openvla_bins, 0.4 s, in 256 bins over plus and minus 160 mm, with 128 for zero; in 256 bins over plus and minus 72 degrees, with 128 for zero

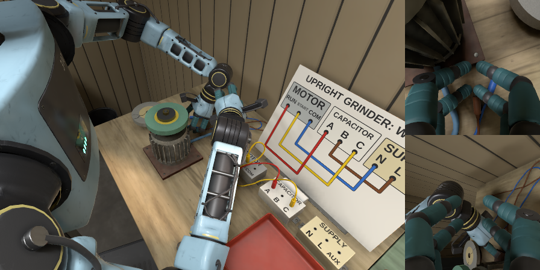R 81 -102 711, 11 -46 88, 41 83 38, 27, tips 19 -22 131, 19 21 131, -19 22 131, -19 -21 131. L -44 -25 886, -46 70 55, -25 -69 68, 5, tips 19 12 129, 19 -9 128, -19 -8 128, -19 9 128. Base. Camera 1453, -2 -70 -72

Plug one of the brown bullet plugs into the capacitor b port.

128 128 128 128 128 128 61 128 128 128 128 128 128 128 128 128 128 128 128 129 127 136 129 130 126 43 128 132 129 128 123 130 128 122 130 128 133 130 128 128 128
